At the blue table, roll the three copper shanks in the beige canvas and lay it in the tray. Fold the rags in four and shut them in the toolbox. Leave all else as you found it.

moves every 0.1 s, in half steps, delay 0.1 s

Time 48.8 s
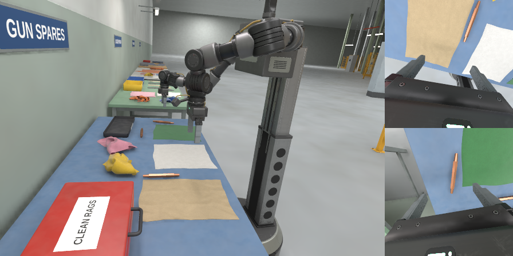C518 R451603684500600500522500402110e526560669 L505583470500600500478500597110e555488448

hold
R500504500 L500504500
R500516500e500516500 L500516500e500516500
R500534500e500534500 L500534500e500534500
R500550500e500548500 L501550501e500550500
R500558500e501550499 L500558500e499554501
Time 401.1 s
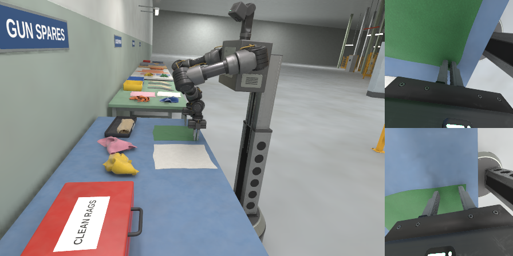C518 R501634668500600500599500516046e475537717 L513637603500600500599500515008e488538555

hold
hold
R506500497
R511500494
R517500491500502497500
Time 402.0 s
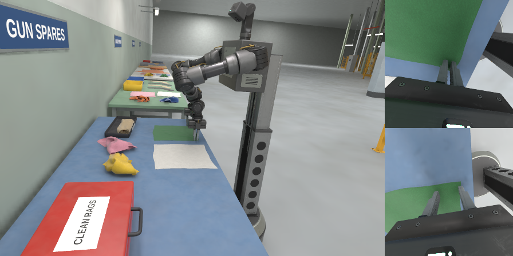C518 R505635666501600500599499515046e475539714 L513637603500600500599500515008e488538555

R500510500
R500508500
hold
hold
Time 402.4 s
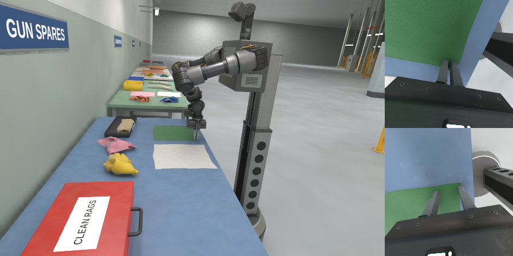C518 R505637666501600500599499515046e475540714 L513637603500600500599500515008e488538555

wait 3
R500502500
R500504500
R500506500
R499506499
R500506500
R500506500500500500493
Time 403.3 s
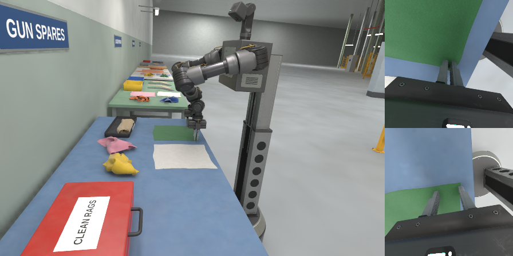C518 R505637666500600500599500515046e475540714 L513637603500600500599500515008e488538555

hold
R500504500
hold
R500504500501500499497
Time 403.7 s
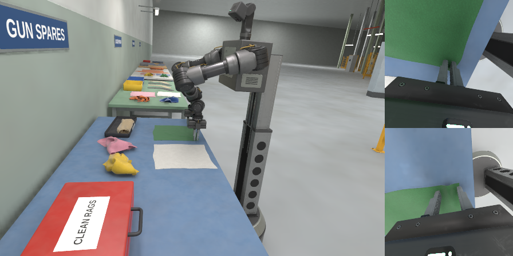C518 R505637666500600500599500515039e475540714 L513637603500600500599500515008e488538555

hold
R500504500500500500494
hold
hold
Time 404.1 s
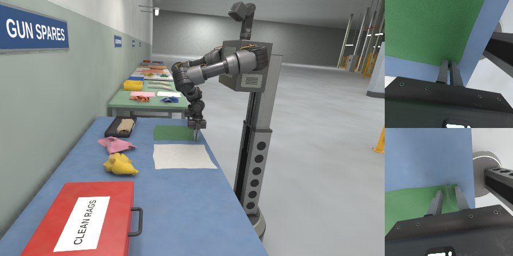C518 R505637666500600500599500515030e475540714 L513637603500600500599500515008e488538555

hold
R500506500500500497496
hold
R500504500500500500495
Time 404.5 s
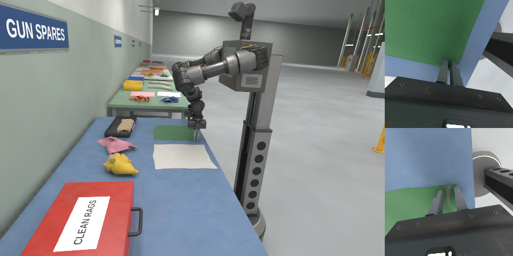C518 R505637666501600500599499515026e475540714 L513637603500600500599500515008e488538555

R500504500500500500500
R500504500500500500495
hold
R500506500500500500495
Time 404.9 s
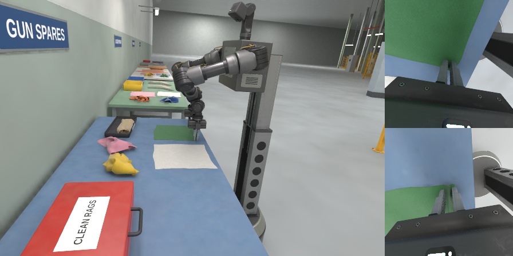C518 R505637666500600500599500515012e475540714 L513637603500600500599500515008e488538555

hold
R500504500500500497496
hold
R499504501500500500497
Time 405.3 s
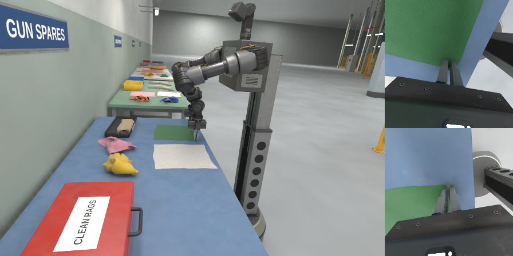C518 R505637666501600500599499515003e475540714 L513637603500600500599500515008e488538555

hold
R500506500500500500500
hold
R500504500
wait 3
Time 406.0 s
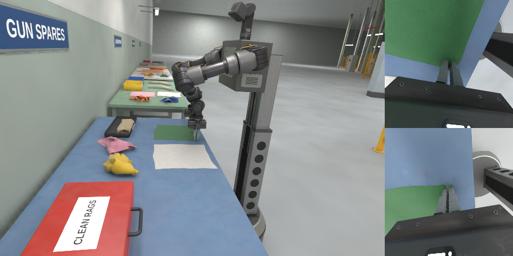C518 R505637666500600500599500515003e475540714 L513637603500600500599500515008e488538555

hold
hold
hold
R500506500
hold
R500504500
hold
hold
hold
hold
hold
hold
hold
R500506500
hold
R500504500
hold
hold
hold
hold
hold
hold
R500506500
hold
R500504500
hold
hold
hold
hold
hold
hold
R500506500
hold
R500504500
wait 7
R500506500
hold
R500504500
hold
hold
R494494500501504499500 L491494497499502499500
R486484500500508497500 L483482498499506499500
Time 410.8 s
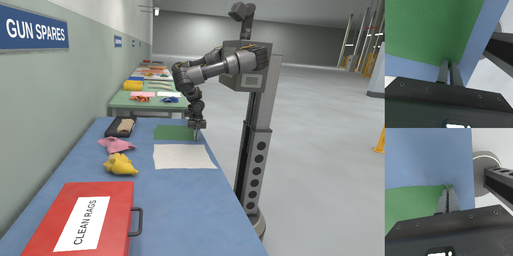C518 R504636666501600500599499513003e475540714 L512636603501600500599499514006e488537555

R474470498500510497500 L473468496499508499500
R470462499500510494500 L467458496500506497500
R467458496 L462452497
R465458497500502494500 L457452495
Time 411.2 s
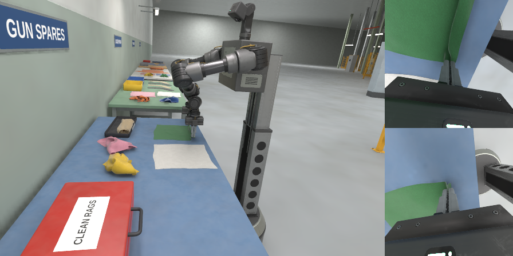C518 R499630666503600500600497508003e473533716 L506629602502600500599498510003e486530553

R462462497500500494500 L456456497500500497500
R459464497501500493500 L453460497
R458468498501500493500 L450464497501500496500
R456470497501500490500 L449466495500500494500e494462486
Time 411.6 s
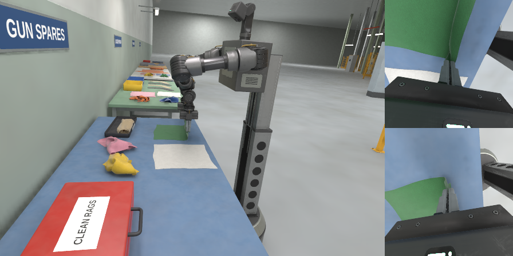C518 R490622666508600500599492508003e472526717 L496620601504600500599496510003e484522550

R453474497501500490500 L445468494501500493500e494460489
R449476495501500490500 L443472496
R450486497501500490500 L443484496501500496500
R449494495503500489500e491482486 L443496496500500494500
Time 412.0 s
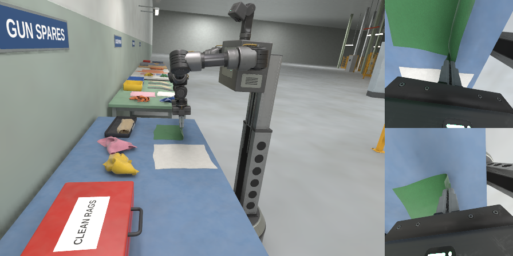C518 R482618665515599501599485508003e470520717 L486616601508600501599492510003e483516548

R449506495501500487500e491490480 L442508494501500493500
R449514495501500490500e491498475 L442516494501500493500
R450522497501500490500 L443524493500500494500
R452526498501500490500 L445528494500500494500
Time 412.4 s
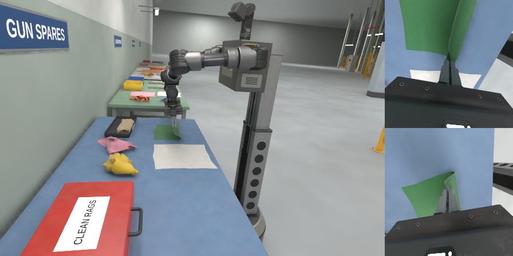C518 R472621664522598502597478508003e469520712 L475618599513599501599487510003e483517550

R455528498501500490500 L449532495
R458530498501500493500 L450536497500500497500
R460534498500500494500 L455540495500500497500
R463538498501500496500 L457542495
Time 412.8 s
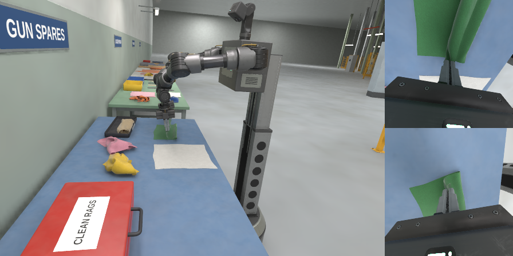C518 R463626664528596502596472508003e467523705 L465625599516599501598484510003e484522557

R472532498501500496500 L467538496501500499500
R480524498 L477530498
R490512499 L487516499
hold
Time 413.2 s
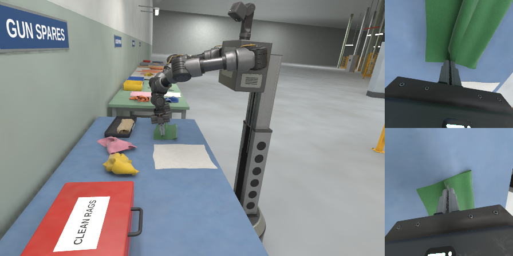C518 R459632663530595503595470508003e467527700 L460631598517599502598483510003e486527562

hold
hold
hold
R496504502 L496502499
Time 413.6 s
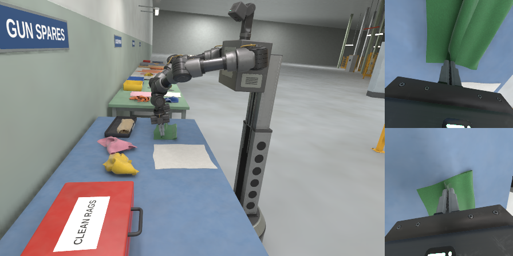C518 R459632663530595503595470508003e467527700 L460631598516599502598483510003e486527562

R493508502499500499500 L493506499
R489512503 L489512500499500499500
R486512503 L486514500
R487510505501500499500 L487514502e509524525
